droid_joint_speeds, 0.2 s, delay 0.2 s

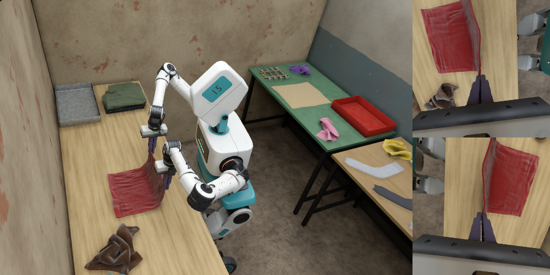R joints 131 38 -114 121 -66 76 -22, 377 -138 954, 10 1 -99, 99 12 10, 4. L joints 120 37 -99 125 110 -85 2, 345 117 954, 10 1 -100, -99 -12 -10, 3. Torso joints 279. Base. Camera 550 1067 2134, -28 -70 -66, -96 27 11

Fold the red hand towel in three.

[-0.05, 0.01, -0.02, 0.03, 0.00, -0.03, 0.01, 0.95, -0.04, 0.00, -0.02, 0.06, -0.03, 0.04, 0.05, 1.00, 0.001, 0.000, 0.000, 0.00]
